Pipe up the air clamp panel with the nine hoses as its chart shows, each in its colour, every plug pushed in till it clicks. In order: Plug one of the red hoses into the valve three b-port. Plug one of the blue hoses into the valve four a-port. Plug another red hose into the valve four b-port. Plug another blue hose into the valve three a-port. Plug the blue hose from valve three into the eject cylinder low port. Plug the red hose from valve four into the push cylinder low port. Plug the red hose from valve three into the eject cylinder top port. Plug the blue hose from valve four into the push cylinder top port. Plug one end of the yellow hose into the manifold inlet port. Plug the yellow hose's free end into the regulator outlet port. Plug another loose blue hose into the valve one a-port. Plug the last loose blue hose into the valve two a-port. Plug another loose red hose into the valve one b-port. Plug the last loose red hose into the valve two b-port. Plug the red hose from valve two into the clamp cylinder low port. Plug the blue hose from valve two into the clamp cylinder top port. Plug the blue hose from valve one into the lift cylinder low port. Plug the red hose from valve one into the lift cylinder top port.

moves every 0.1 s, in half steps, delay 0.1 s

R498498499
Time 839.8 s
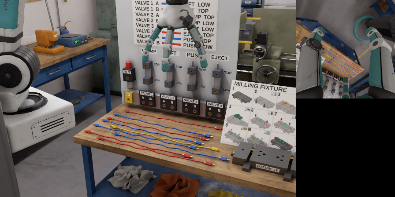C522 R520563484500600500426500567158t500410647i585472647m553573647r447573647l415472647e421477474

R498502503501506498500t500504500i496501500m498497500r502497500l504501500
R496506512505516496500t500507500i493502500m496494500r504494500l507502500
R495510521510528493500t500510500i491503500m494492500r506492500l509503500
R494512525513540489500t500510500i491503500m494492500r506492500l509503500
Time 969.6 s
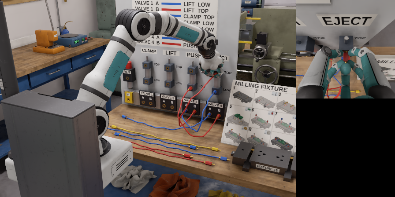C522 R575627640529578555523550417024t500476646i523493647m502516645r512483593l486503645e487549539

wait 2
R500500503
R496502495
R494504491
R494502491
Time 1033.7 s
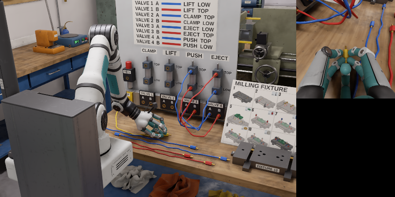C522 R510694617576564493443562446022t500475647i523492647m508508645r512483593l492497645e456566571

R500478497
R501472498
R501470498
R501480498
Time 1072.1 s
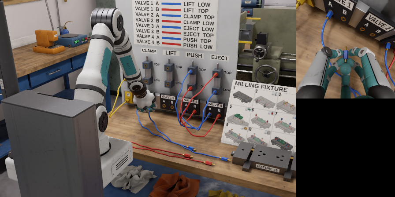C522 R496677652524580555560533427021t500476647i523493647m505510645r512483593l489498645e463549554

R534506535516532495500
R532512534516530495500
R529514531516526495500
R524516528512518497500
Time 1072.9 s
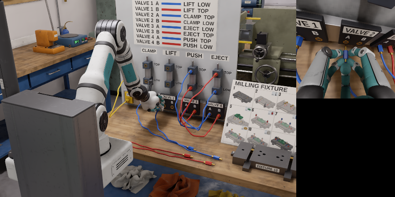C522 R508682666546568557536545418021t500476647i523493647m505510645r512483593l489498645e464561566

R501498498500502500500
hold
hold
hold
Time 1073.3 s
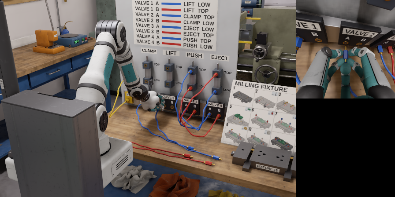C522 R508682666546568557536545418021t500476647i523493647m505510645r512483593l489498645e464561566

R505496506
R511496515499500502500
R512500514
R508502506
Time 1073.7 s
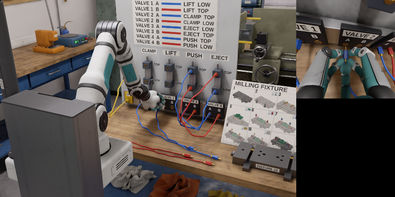C522 R509682668546569557535544418021t500476647i523493647m505510645r512483593l489498645e464562567

R504502501
R503502500
R503502500
R503500500
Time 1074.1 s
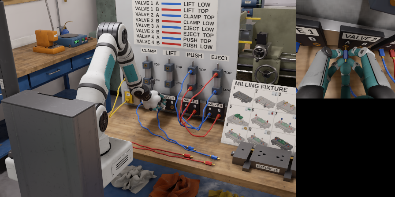C522 R510683669546569556535544418021t500476647i523493647m505510645r512483593l489498645e465564568

R503496502
R503494502
R503494502
hold
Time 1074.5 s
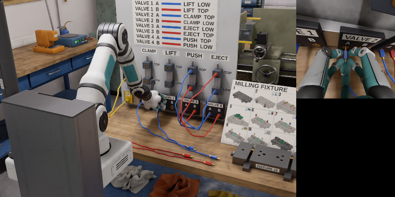C522 R511683670546569556535544417022t500476647i523493647m504510645r512483593l489499645e465564568

hold
hold
hold
R504494505
R506492512
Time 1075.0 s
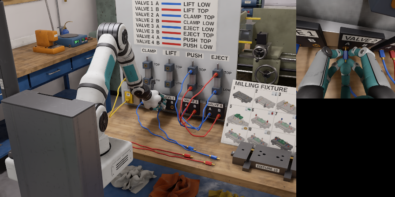C522 R511683670546569556535544417022t500476647i523493647m504511645r512483593l488499645e465564568

R508490516
R510490517
R509490514
R511490515
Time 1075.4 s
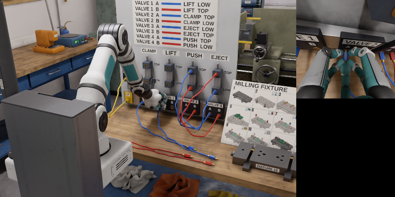C522 R511682672546569556535544417023t500476647i523493647m502514645r512483593l486502645e465565569

R509492514
R509492514l514499493
hold
Rl514499493
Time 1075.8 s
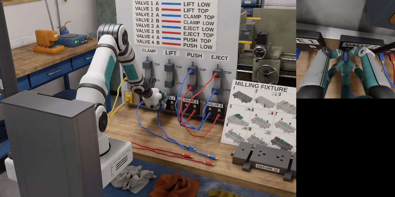C522 R512681673545570556535544417025t500476647i523493647m500516645r512483593l485504646e465565569

Ri501498500l513501493
Rt500498500i502497501
R505496506t500497499i503496501
R503498500
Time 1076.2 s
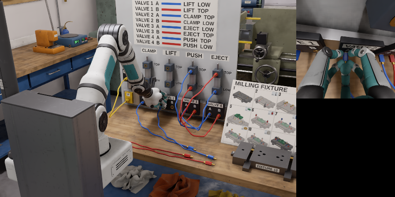C522 R512681674545569556535544417023t500477646i522493646m501515645r512483593l485503645e465565569

R500502493t500499501i502499501
R498504489i502499501
R497504488i501501501m493492494l511504493
Ri500501500m491494494l510506493
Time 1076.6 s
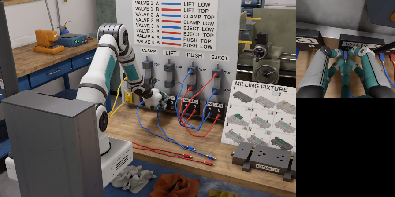C522 R512682673546569556535544417023t500475646i524492647m503512645r512483593l488499645e465565569

Ri499501500l508508494
R499498492
hold
hold
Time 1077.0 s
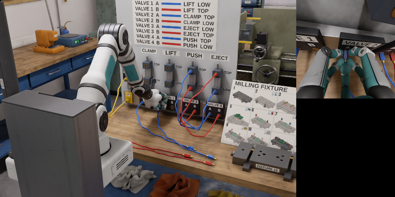C522 R512682672546569557535544418022t500475647i524492647m504511645r512483593l488499645e465565569

Rm503505500l495498500
Rm505507500l492498500
Rl492498500
R500498497m504503501l495498501
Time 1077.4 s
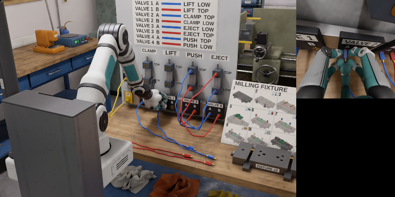C522 R512682672546569556535544418024t500475647i523492647m506514645r512483593l485498645e465565568

Rm501498501l502499501
Rm500496501l505499501
Rm499495501
hold
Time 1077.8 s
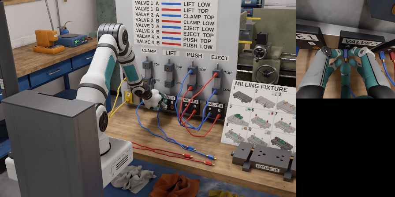C522 R511682672546569556535544418026t500475647i523492647m509515646r512483593l483496646e465565568

hold
hold
R498490493
R493482490l501500501
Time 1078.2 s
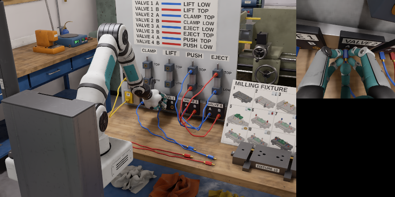C522 R511682672546569556535544418024t500475647i523492647m508512647r512483593l486496646e465565568

R486468482
R478458472498498499500
R463456448494492501500
R450464426488484503500
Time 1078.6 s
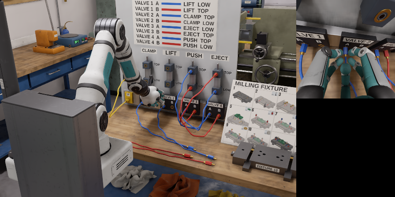C522 R507675667545569556537543418024t500475647i523492647m508512647r512483593l486496647e463559564

R437470414482470507500
R427476414481458509500
R423486419481452509500
R423494426483450510500
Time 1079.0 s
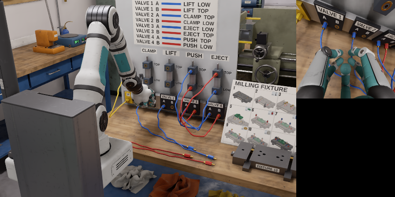C522 R493670650529577557554536424024t500475647i523492647m508512647r512483593l487496647e459546550

R422500433486448512500
R422504438489448512500
R424508442493446512500
R426510448495446514500
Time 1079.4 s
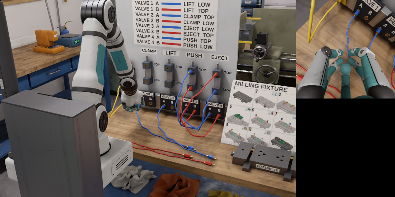C522 R475670637502584555576534445024t500475647i523492647m508512647r512483593l487496647e458539540

R428514452498446516500
R426518456501448516500
R425520460504448518500
R427522464507448520500
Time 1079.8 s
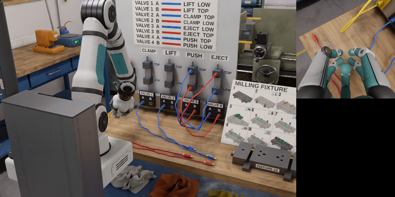C522 R459673627474583550588542477024t500475647i523492647m508512647r512483593l487496647e458538538

R430528471511450523500
R431534476513452522500
R436538486515458523500
R445540494515464523500
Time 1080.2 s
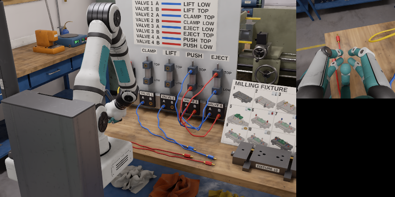C522 R443679621446573541583555511024t500475647i523492647m508512647r512483593l487496647e462543546

R459538502511474515500
R472532507506484509500
R486518505
hold
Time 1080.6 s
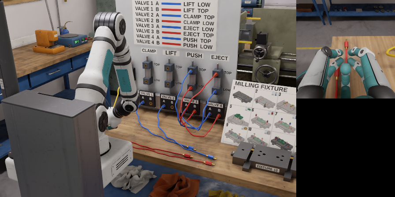C522 R434686622432565535573562528024t500475647i523492647m508512647r512483593l487496647e464553558

hold
hold
R483506510
R463516523
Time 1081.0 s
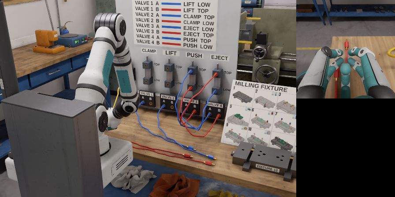C522 R434687623432564536573562528024t500475647i523492647m508512647r512483593l487496647e465554559

R456522527
R457520525
R468520516
R481520509
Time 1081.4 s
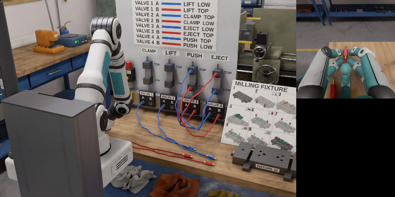C522 R424692629432564535573562528024t500475647i523492647m508512647r512483593l487496647e460558564

R493518502
R498512499
hold
Rm500502501l498502500
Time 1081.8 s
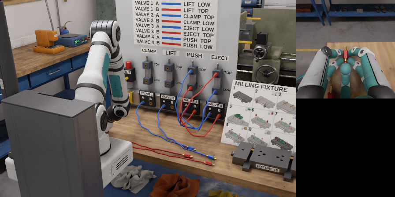C522 R423695630432564536573562528023t500475647i523492647m509510646r512483593l488494647e459561567

Rm499503502l497503500
Rm499505502l496504500
Rm492494497l508507496
Rm488488490l515508490
Rm489489490l513506491
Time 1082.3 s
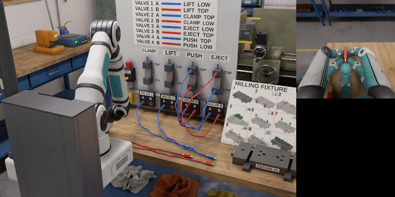C522 R423695630432564536573562528023t500475647i523492647m508510646r512483593l488496646e459561567

Rm490491492l510506493
Rm490493492
Rm490493493
Rl509506494
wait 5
R500496497
R500494497
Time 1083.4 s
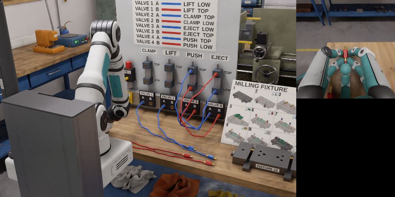C522 R423695630432564536573562528021t500475647i523492647m507507645r512483593l490496645e459561567

R501492498
R501490498
R501486498
R500480497
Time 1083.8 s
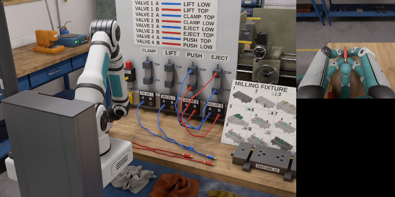C522 R423694630432564536573562528021t500475647i523492647m507508645r512483593l490496645e459561566

R501472496
R501468496
R501478498
hold
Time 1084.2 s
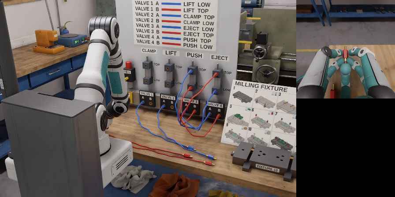C522 R423689629432564536573562528021t500475647i523492647m507508645r512483593l490497645e458557563

hold
hold
hold
R519492487500504500500
